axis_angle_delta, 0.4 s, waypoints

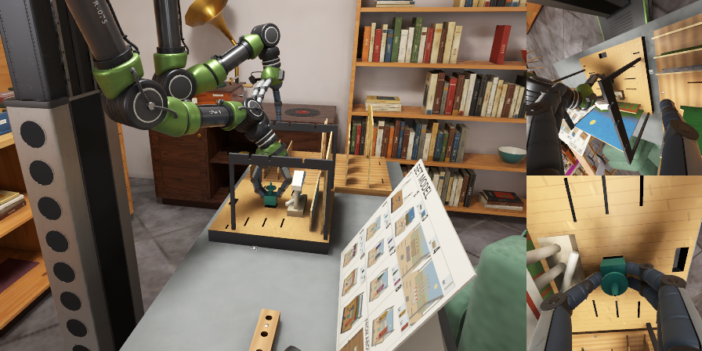R 369 178 55, 0 0 -100, -100 0 0, 29, tips 0 -23 145, 12 23 147, -12 23 146. L 318 379 249, 0 -56 -83, 36 77 -53, 126, tips 0 75 146, 12 -74 147, -12 -75 147. Base. Camera 564 -845 529, -19 91 -38, 98 21 0

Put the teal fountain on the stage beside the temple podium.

right position: 0.1 0.0 -0.5; rotation: -0.34 0.75 -0.58 1.5; gripper: 1.5; thumb: 0.0 0.9 -0.3; index: 0.0 -0.8 -0.2; middle: 0.0 -0.8 -0.2
left position: 0.0 0.0 0.0; rotation: 0.37 -0.66 -0.66 0.4; thumb: 0.0 0.0 0.0; index: 0.0 0.0 0.0; middle: 0.0 0.0 0.0
base: 0.0 0.1 0.0
